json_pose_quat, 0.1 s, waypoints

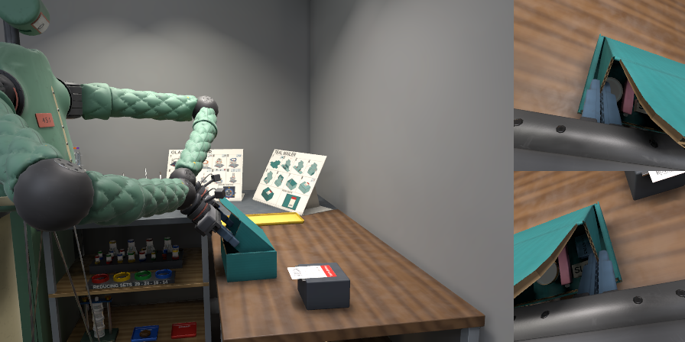R 702 -98 117, 70 12 -71, 11 -99 -7, 2. L 673 93 119, 70 12 -71, 23 -97 6, 2. Base. Camera 790 -1262 503, -2 99 -15, 100 1 -2
{"right": {"position": [0.702, -0.098, 0.117], "rotation": [0.051, -0.923, -0.037, -0.381], "gripper": 0.002}, "left": {"position": [0.673, 0.093, 0.119], "rotation": [0.014, -0.916, -0.119, -0.384], "gripper": 0.002}, "base": [0.000, 0.000, 0.000]}

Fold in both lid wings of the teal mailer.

{"right": {"position": [0.714, -0.096, 0.145], "rotation": [0.031, -0.963, -0.055, -0.263], "gripper": 0.000}, "left": {"position": [0.685, 0.098, 0.145], "rotation": [0.016, -0.959, -0.106, -0.264], "gripper": 0.000}, "base": [0.000, 0.000, -0.001]}
